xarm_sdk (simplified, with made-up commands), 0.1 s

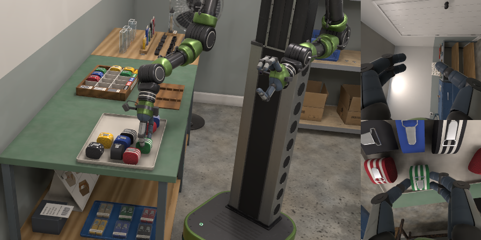R 602 -116 56, -1 -1 -100, -86 -51 1, 36, tips 0 -28 145, 12 25 147, -12 25 147. L 441 221 349, 99 -6 16, 17 11 -98, 55, tips 0 37 135, 12 -35 135, -12 -36 136. Base. Camera 1642 870 845, -70 -56 -44, -65 76 7
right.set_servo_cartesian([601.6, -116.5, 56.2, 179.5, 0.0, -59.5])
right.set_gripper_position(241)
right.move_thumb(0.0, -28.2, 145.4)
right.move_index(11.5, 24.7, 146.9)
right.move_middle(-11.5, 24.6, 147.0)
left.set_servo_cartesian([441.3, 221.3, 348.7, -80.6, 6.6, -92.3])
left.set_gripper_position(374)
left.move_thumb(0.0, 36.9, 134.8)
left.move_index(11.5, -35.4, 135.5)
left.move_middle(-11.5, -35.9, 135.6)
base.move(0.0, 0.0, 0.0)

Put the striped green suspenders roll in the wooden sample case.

right.set_servo_cartesian([601.7, -116.8, 90.5, 179.4, 0.0, -59.5])
right.set_gripper_position(127)
right.move_thumb(0.0, -17.2, 142.4)
right.move_index(11.5, 17.7, 144.9)
right.move_middle(-11.5, 17.6, 145.0)
left.set_servo_cartesian([441.5, 221.4, 348.6, -80.7, 6.6, -92.4])
left.set_gripper_position(372)
left.move_thumb(0.0, 36.9, 134.4)
left.move_index(11.5, -35.7, 135.5)
left.move_middle(-11.5, -36.3, 135.6)
base.move(-0.1, -0.1, 0.0)
